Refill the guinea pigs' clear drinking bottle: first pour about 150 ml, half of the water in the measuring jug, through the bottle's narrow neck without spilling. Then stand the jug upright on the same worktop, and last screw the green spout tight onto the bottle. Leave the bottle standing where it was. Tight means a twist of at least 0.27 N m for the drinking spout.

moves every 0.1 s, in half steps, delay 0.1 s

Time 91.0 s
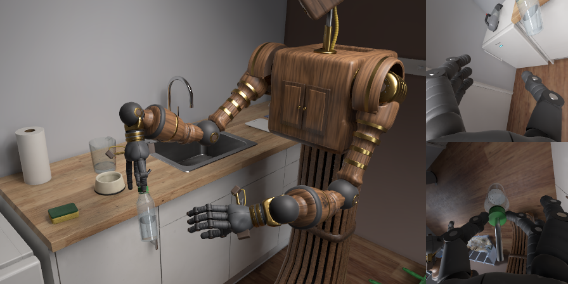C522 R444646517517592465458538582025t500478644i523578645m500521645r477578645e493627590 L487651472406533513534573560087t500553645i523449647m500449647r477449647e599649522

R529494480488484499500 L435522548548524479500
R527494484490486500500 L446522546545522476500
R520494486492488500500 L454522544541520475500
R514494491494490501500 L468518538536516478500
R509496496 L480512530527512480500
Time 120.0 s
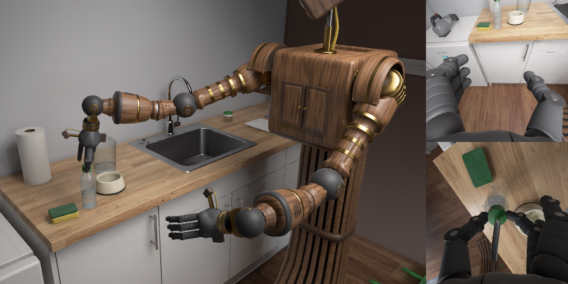C522 R380654572482598493464500593025t500478644i523578645m500521646r477577645e469604608 L480655484428539557567517572094t500557645i523445647m500445647r477445647e585635509

R499502498t500498500m500502500 L502500499
Rt500497500m500502500
Rt500496500m500503500
Rt500488500i500511494m500511500r500511494
Rt500480500i500514492m500518500r500516491
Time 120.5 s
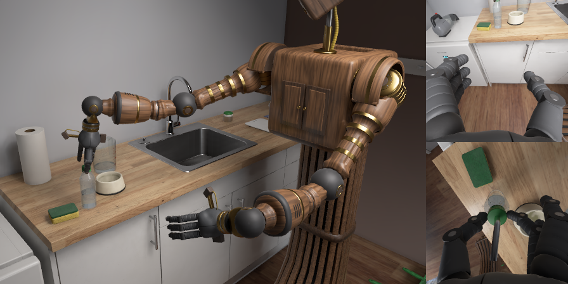C522 R379655572482598493464500593034t500474645i523578645m500525647r477578645e469603608 L481655484428539557567517572094t500557645i523445647m500445647r477445647e586635509

Rt500480500i500517490m500519500r500516490
R503498505t500486500i500513491r500514490
R503496503i500511492r500511492 L501496502
R500498498i500507494 L502498500
R499500494r500504497 L501500496
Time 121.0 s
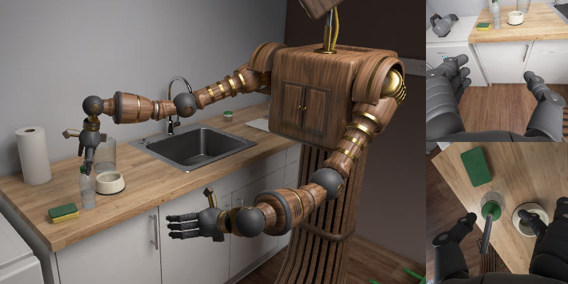C522 R380654573482598493464500593074t500454645i523600632m500545647r477600631e469604608 L481655485428539557567517572094t500557645i523445647m500445647r477445647e586635509

hold
R500498498i500503497
Ri500503498
R501496502
R503490503i500503497
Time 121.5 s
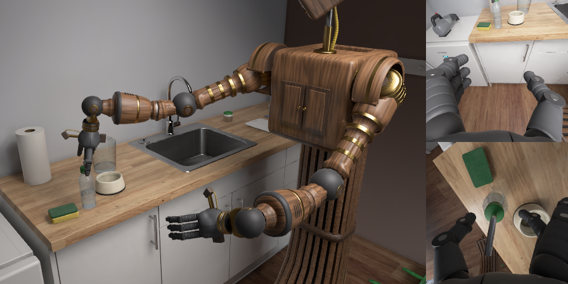C522 R380655572482598493464500593075t500453645i523600631m500546647r477602629e469603608 L481655484428539557567517573094t500557645i523445647m500445647r477445647e586635509

R505480505 L500500502
R507466506
R511448507
R515434508497500503500 L501498502
R514430510497500505500 L500498500
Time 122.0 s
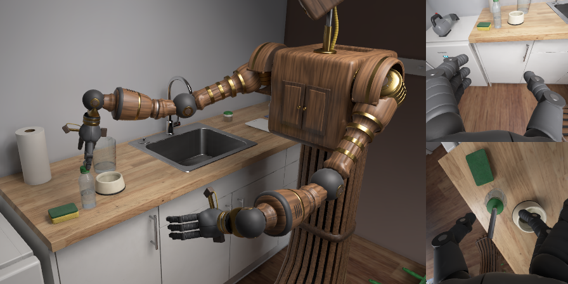C522 R381645572481598493464500593075t500453645i523603629m500546647r477602629e469606611 L481655484428539557567517573094t500557645i523445647m500445647r477445647e586635509

R514428510496500507500
R515428508496500509500
R515432506495500511500
R513440505495500511500
R509456504496500509500
